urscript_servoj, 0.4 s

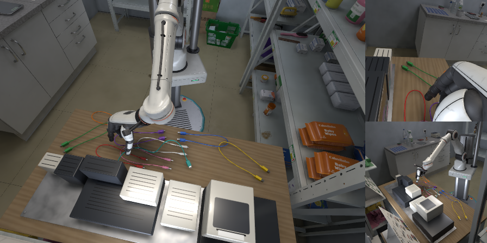R joints 17 29 95 -68 83 130, 578 -337 133, 25 -29 -92, -79 -62 -2, 50, tips 20 19 180, 21 119 182, 8 62 106, -14 57 94, -31 55 84. Torso joints 507. Base. Camera 963 -202 810, -54 18 -82, 23 97 5
servoj([0.2946, 0.5110, 1.6516, -1.1868, 1.4417, 2.2761])
rq_move(162)
set_thumb([0.020, 0.019, 0.180])
set_index([0.021, 0.119, 0.182])
set_middle([0.008, 0.062, 0.106])
set_ring([-0.014, 0.057, 0.094])
set_little([-0.031, 0.055, 0.084])
set_torso([0.507])
set_base([0.000, 0.000, 0.0000])

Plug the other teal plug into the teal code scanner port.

rq_move(69)
set_thumb([0.021, -0.016, 0.175])
set_index([0.022, 0.149, 0.176])
set_ring([-0.014, 0.057, 0.093])
set_little([-0.030, 0.056, 0.084])
